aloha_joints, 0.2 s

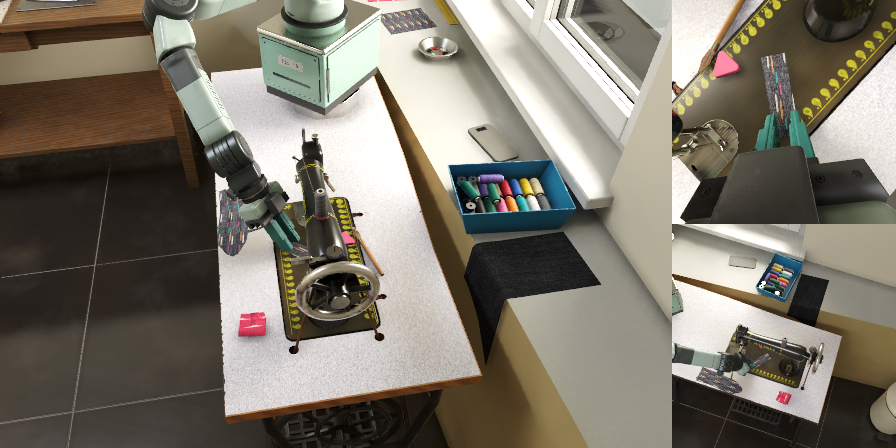R joints 109 84 53 94 -53 26 -52, 267 -493 21, 54 6 -84, 12 -99 1, 18. Camera 858 -1131 947, -41 57 -71, 81 58 -1
[1.899, 1.458, 0.932, 1.635, -0.918, 0.459, -0.903, 0.19]

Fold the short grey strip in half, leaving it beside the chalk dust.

[1.898, 1.462, 0.931, 1.630, -0.917, 0.463, -0.904, 0.17]
